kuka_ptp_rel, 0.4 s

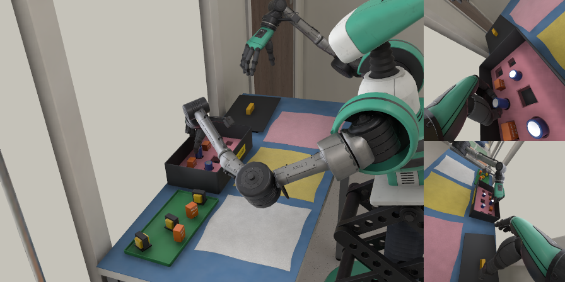R joints 71 54 -20 93 95 -103 -34, 518 -296 222, 0 0 -100, 41 91 0, 96, tips 15 -12 123, 21 106 124, 4 106 125, -13 107 122, -28 104 102. L joints 75 25 -52 81 70 -70 -40, 635 37 62, 26 5 -96, -22 97 0, 11, tips 15 -28 124, 15 -62 125, 7 -45 63, -10 -43 56, -22 -42 51. Torso joints 168. Base. Camera -8 1250 849, 38 -78 -49, -92 -39 -8

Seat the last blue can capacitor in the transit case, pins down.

L: PTP_REL {A1 -0.96, A2 0.07, A3 -0.23, A4 -0.14, A5 -0.37, A6 0.93, A7 -0.47}
L: GRIP(0.0)
